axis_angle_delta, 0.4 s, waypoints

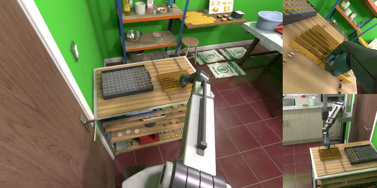R 658 -253 943, 6 0 -100, 100 6 7, 8, tips 15 36 122, 24 59 122, 7 59 122, -8 31 78, -18 32 70. Base. Head -10 50. Camera 29 157 1673, 63 -11 -77, -17 -99 0

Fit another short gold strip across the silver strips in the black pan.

position: 0.0 0.0 -1.4; thumb: 0.0 0.0 0.0; index: 0.0 0.0 -0.1; middle: -0.1 0.0 0.0; ring: 0.0 -0.1 -0.2; little: 0.0 0.0 0.0
base: 0.0 0.0 0.0
